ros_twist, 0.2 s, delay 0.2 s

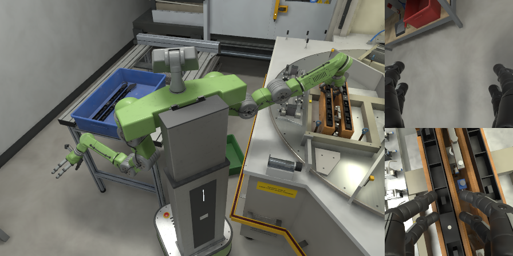R -27 -878 1051, 25 -38 -89, -84 -54 0, 32, tips 18 -24 146, 18 24 146, -18 24 146, -18 -24 146. L 416 595 725, 6 70 -71, 60 -59 -54, 126, tips 18 74 147, 18 -74 147, -18 -74 147, -18 74 147. Camera -792 308 1918, 67 -30 -68, -44 -90 -4

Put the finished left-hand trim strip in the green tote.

right_twist: {linear: {x: 0.001, y: -0.001, z: -0.024}, angular: {x: 0.00, y: 0.00, z: 0.00}}
right_gripper: {position: 0.033}
right_thumb: {thumb_x: 0.000, thumb_y: 0.000, thumb_z: 0.000}
right_index: {index_x: 0.000, index_y: 0.000, index_z: 0.000}
right_middle: {middle_x: 0.000, middle_y: 0.000, middle_z: 0.000}
right_ring: {ring_x: 0.000, ring_y: 0.000, ring_z: 0.000}
left_twist: {linear: {x: 0.000, y: 0.000, z: 0.000}, angular: {x: 0.00, y: 0.00, z: 0.00}}
left_gripper: {position: 0.126}
left_thumb: {thumb_x: 0.000, thumb_y: 0.000, thumb_z: 0.000}
left_index: {index_x: 0.000, index_y: 0.000, index_z: 0.000}
left_middle: {middle_x: 0.000, middle_y: 0.000, middle_z: 0.000}
left_ring: {ring_x: 0.000, ring_y: 0.000, ring_z: 0.000}
